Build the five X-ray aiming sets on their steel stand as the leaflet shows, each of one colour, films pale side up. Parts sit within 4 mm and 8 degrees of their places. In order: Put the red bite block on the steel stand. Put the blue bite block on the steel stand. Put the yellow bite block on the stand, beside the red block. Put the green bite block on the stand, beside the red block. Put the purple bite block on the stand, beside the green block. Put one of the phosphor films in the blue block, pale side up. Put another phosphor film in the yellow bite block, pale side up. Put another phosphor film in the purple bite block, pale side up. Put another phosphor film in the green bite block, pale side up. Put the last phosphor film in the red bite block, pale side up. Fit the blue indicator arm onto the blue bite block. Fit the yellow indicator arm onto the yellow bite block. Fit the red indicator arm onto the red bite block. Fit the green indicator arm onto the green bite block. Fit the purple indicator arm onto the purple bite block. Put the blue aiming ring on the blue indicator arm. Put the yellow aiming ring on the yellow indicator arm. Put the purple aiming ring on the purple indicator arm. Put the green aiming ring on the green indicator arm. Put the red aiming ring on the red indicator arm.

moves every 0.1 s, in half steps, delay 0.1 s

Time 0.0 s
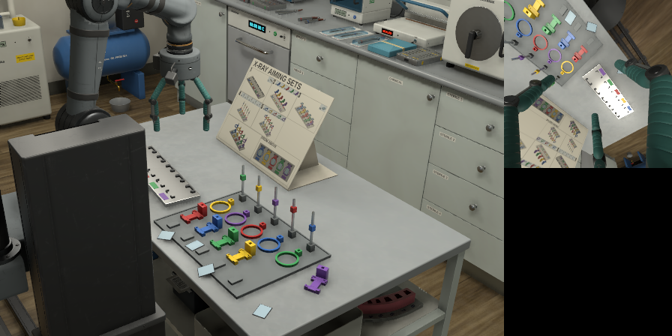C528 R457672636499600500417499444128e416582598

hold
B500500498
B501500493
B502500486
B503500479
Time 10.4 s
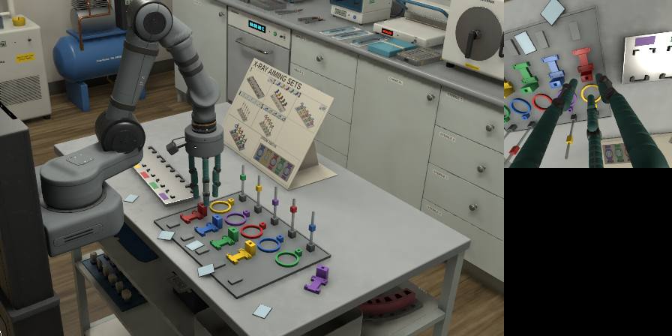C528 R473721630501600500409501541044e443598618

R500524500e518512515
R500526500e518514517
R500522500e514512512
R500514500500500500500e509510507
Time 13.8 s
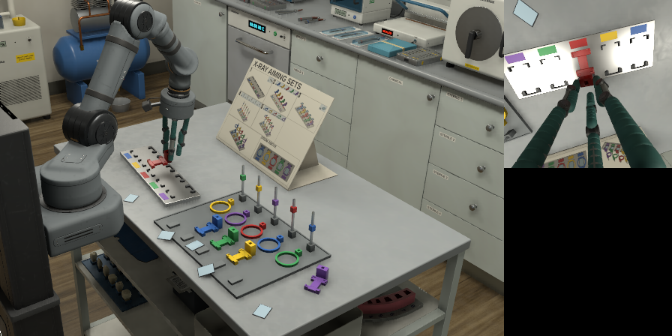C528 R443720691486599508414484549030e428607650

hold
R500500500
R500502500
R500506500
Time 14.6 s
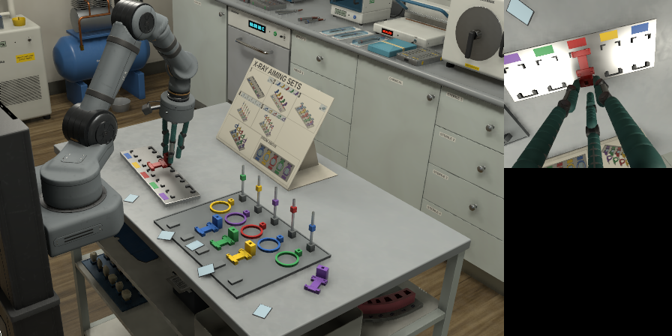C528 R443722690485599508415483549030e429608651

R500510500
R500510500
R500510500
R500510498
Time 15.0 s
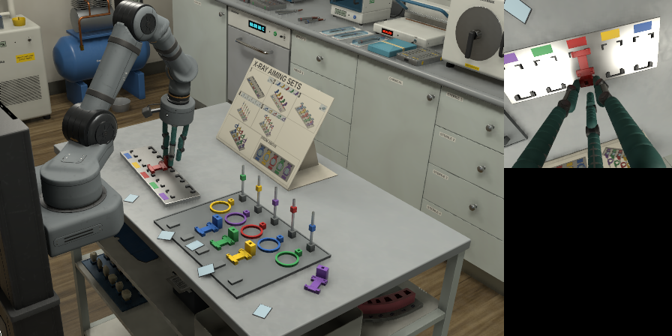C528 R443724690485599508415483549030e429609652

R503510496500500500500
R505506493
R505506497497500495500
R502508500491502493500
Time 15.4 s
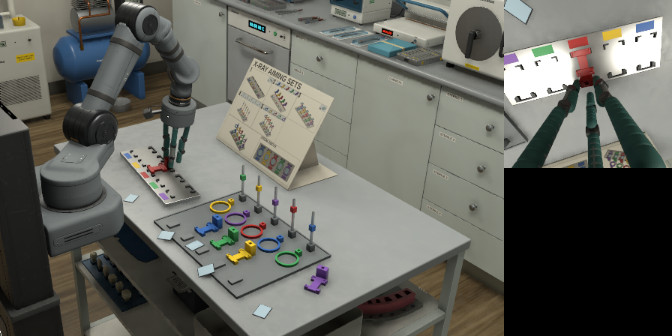C528 R443725690484598507415483550030e431609652

R504508503491502491500
R507506505499502492500
R508504503505500493500
R502502498505500493500
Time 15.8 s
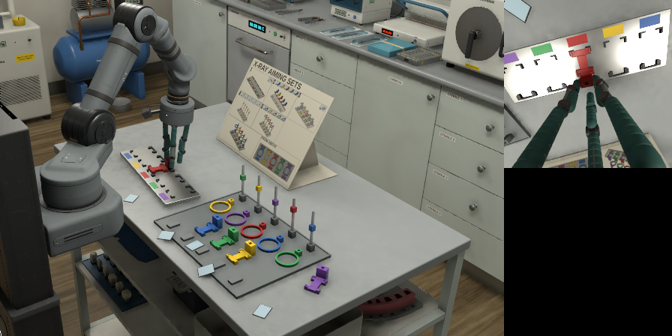C528 R444726691489599503415489552030e429610654

R500500498503496492500
R502500500501490496500
R500502500497492495500
R498502502493498491500
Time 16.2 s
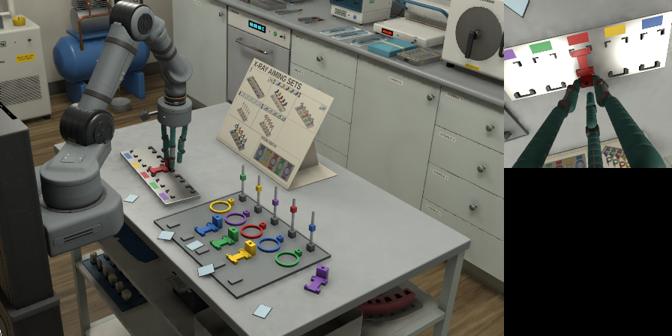C528 R444726691492600505413491548030e427609653

R498504502494500487500
R498504502493500489500
hold
R502504500498502498500
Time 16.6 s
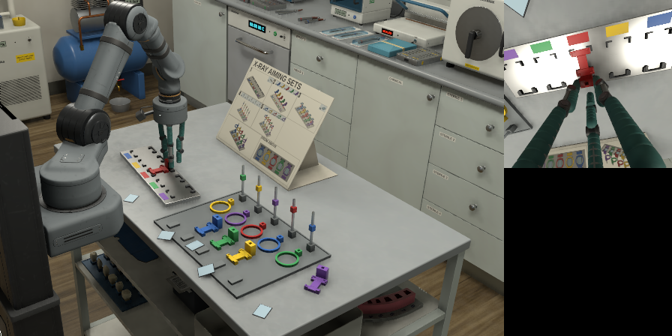C528 R443726691499600500413500548030e423610656

hold
hold
R500500500500500500500
hold
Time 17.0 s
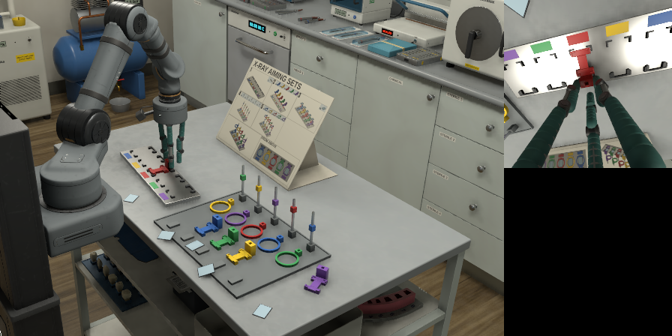C528 R443726691500600500413500549030e423610656

hold
hold
R500500500500500500512
hold
hold
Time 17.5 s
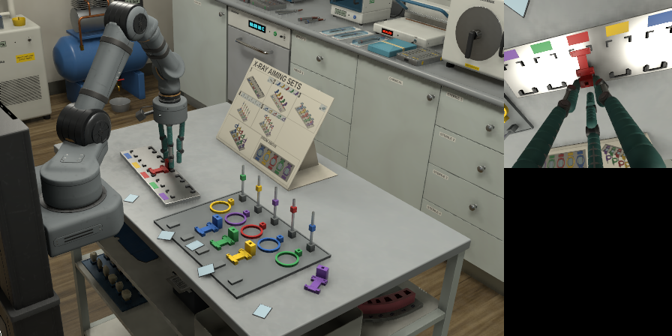C528 R443726691500600500413500549031e423610656

hold
hold
R500486500
R503462496
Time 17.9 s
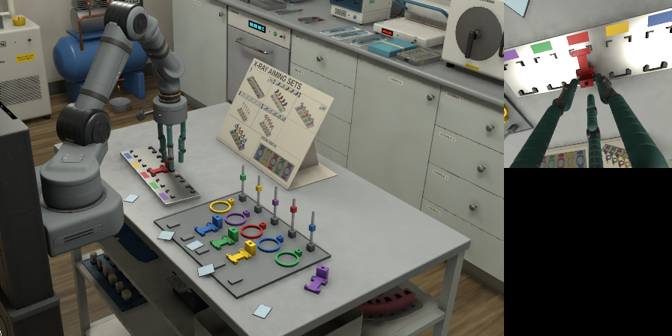C528 R443726691500600499413500549042e422609655

R521454469500498500500
R548462430500496500500
R566474402
R570484391500496500500
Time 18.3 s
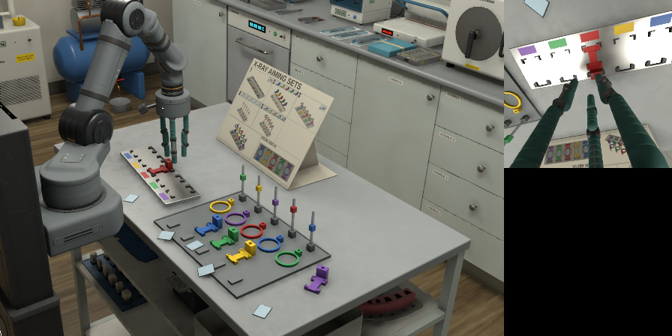C528 R448718684500600500412500548042e423605648

R567492384498496500500
R565496382498496500500
R565500382498496502500
R563502382496496501500
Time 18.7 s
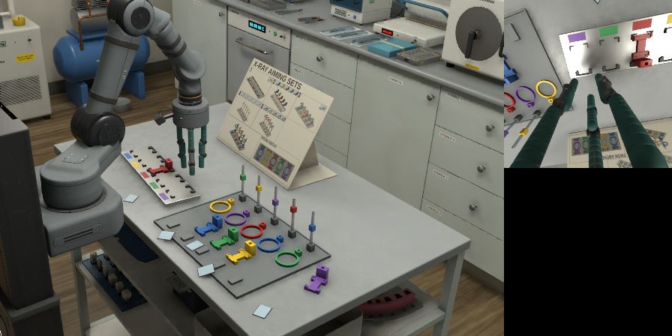C528 R463716659500600501411500545042e431599633

R561502381496496499500
R558504379
R551508386498498500500
R543514399498496500500
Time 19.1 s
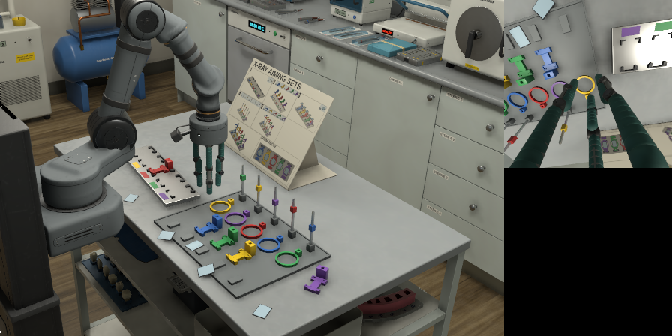C528 R478716630500600501410499543042e443598617

R531520424
R517524452
R507518477
hold
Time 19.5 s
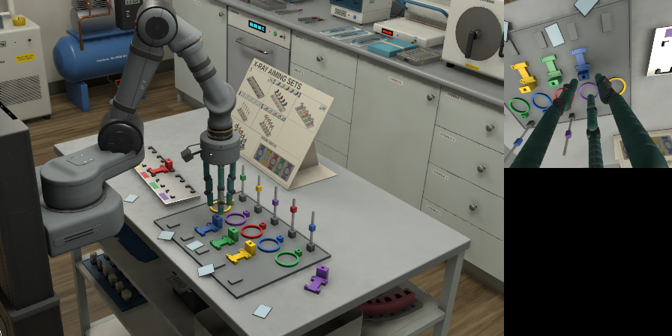C528 R483720616500600501409499541042e449599612

hold
R500502500
R502508500
R502516500500498500500
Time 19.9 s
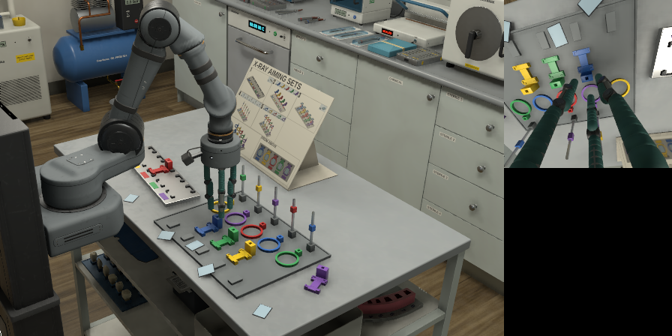C528 R484721615500600500409500541042e451599612

R502524502
R500528502e517514508
R500522500e511514510
R500514500
